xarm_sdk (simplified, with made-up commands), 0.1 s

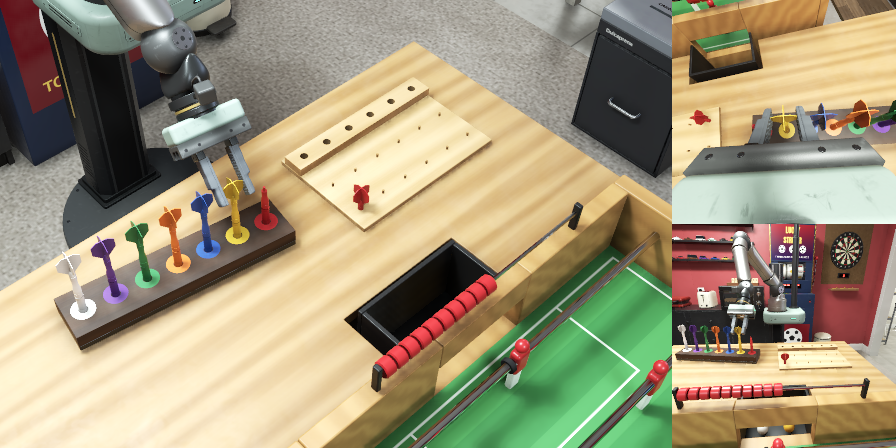R 618 -188 133, 70 -10 -71, -15 -99 0, 33. Base. Camera 1377 -716 1130, -47 45 -76, 68 73 1
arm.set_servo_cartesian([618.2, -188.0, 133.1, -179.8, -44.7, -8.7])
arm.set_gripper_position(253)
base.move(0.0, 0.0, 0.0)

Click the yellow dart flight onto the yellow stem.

arm.set_servo_cartesian([618.3, -188.0, 133.2, -179.9, -44.2, -8.6])
arm.set_gripper_position(369)
base.move(0.0, -0.2, 0.0)
